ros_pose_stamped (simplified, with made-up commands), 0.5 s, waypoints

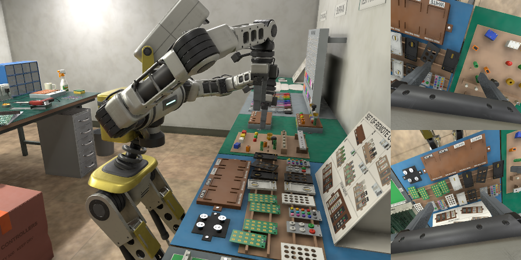R 403 22 1097, 0 0 -100, 0 100 0, 110. L 385 306 945, -4 -18 -98, -11 98 -18, 110. Base. Camera 518 -908 1300, -32 90 -30, 94 33 -1
right_pose: {position: {x: 0.4032, y: 0.0221, z: 1.0971}, orientation: {x: 0.000, y: -1.000, z: 0.000, w: 0.000}}
right_gripper: {position: 0.1100}
left_pose: {position: {x: 0.3851, y: 0.3060, z: 0.9452}, orientation: {x: 0.053, y: -0.994, z: 0.092, w: 0.026}}
left_gripper: {position: 0.1100}
base: {forward: 0.0000, left: 0.0000, turn_left: 0.000}

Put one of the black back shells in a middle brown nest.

right_pose: {position: {x: 0.4032, y: 0.0221, z: 1.0975}, orientation: {x: 0.000, y: -1.000, z: 0.000, w: 0.000}}
left_pose: {position: {x: 0.4101, y: 0.2683, z: 0.9636}, orientation: {x: 0.007, y: -1.000, z: 0.002, w: 0.001}}
base: {forward: 0.0000, left: 0.0000, turn_left: -0.001}
